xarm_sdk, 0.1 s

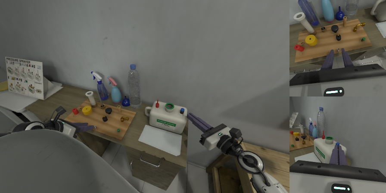R 568 65 159, 48 86 -17, 87 -49 0, 3. L 242 515 76, 64 13 -76, 20 -98 0, 33. Base. Head 36 40. Camera 139 49 594, 62 44 -64, 58 -81 0
right.set_servo_cartesian([567.8, 64.8, 159.5, -179.7, -80.2, 60.4])
right.set_gripper_position(22)
left.set_servo_cartesian([241.5, 515.2, 75.9, 179.9, -40.6, 11.4])
left.set_gripper_position(218)
base.move(0.0, 0.0, 0.0)
head.move(35.5, 40.0)

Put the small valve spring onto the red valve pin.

right.set_servo_cartesian([567.8, 64.9, 159.5, -179.8, -80.1, 60.5])
right.set_gripper_position(44)
left.set_servo_cartesian([246.0, 515.9, 69.9, 179.8, -40.6, 11.4])
head.move(35.4, 40.1)
